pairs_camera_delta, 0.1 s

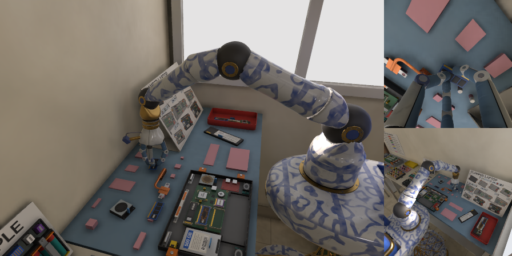R -146 132 920, -1 92 39, 7 -39 92, 13, tips 0 -3 143, 18 8 146, -19 7 146. Base. Camera 1401, 0 -87 -50

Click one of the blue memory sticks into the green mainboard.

position x=+0 y=+5 z=+3 grip=-13 thumb thumb_x=+0 thumb_y=+0 thumb_z=+0 index index_x=-8 index_y=-1 index_z=-2 middle middle_x=+7 middle_y=-1 middle_z=-2 | base forward=+0 left=+0 turn_left=+0.0
